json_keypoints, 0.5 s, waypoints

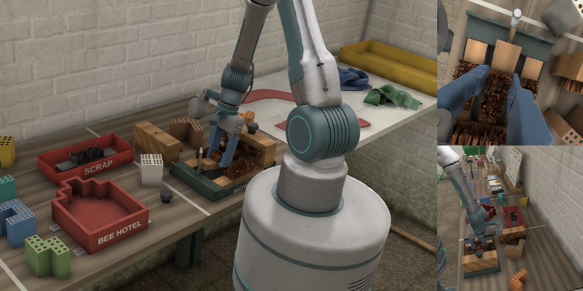R 412 -41 58, -1 23 -97, 100 6 1, 39. Base. Camera -560 900 843, 62 -62 -48, -66 -75 11
{"arm": {"points": [412.6, -69.5, 174.8, 382.3, -42.9, 58.0, 441.1, -39.7, 58.4]}, "base": [0.0, 0.0, 0.000]}

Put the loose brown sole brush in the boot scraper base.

{"arm": {"points": [412.5, -61.7, 162.8, 387.8, -49.5, 43.6, 435.4, -46.9, 43.6]}, "base": [-0.1, -0.1, -0.001]}
